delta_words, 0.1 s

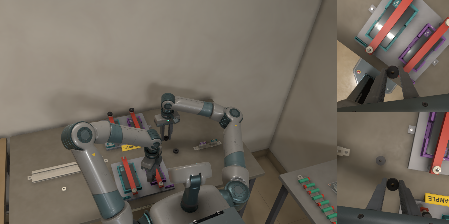R 50 1290 1284, 0 100 0, -94 0 -35, 31. L -20 1260 984, 0 100 0, 39 -1 92, 30. Base. Camera 1379, 3 65 76, 100 -5 0

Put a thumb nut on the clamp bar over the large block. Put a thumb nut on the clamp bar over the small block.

R left 51 up 14 near 47 ccw 26 close 10 L left 58 down 2 near 26 ccw 6 close 30 B500500500
